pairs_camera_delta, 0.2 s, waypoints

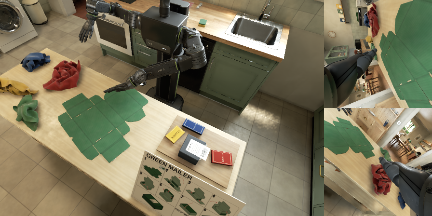R -488 -493 1205, -5 59 81, -46 70 -54, 24, tips 46 87 63, 22 119 83, 4 128 86, -15 122 82, -34 103 72. L -247 -46 971, -34 93 17, 89 37 -26, 24, tips 47 -88 62, 22 -121 81, 3 -128 85, -15 -122 81, -34 -103 72. Base. Camera 1769, 5 -59 -81

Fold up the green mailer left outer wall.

R: position x=+0 y=+0 z=+0 rotation rx=+0.0 ry=-0.1 rz=+0.1 grip=+1 thumb thumb_x=+0 thumb_y=+0 thumb_z=+0 index index_x=+0 index_y=+1 index_z=-2 middle middle_x=+0 middle_y=+1 middle_z=+0 ring ring_x=+0 ring_y=+0 ring_z=+0 little little_x=+0 little_y=+0 little_z=+0 | L: position x=+56 y=+21 z=+26 rotation rx=+24.0 ry=-6.6 rz=-22.2 grip=+1 thumb thumb_x=+0 thumb_y=+0 thumb_z=+0 index index_x=+0 index_y=+0 index_z=+0 ring ring_x=+0 ring_y=-1 ring_z=-1 little little_x=+0 little_y=-1 little_z=-1 | base forward=+0 left=+0 turn_left=+0.0
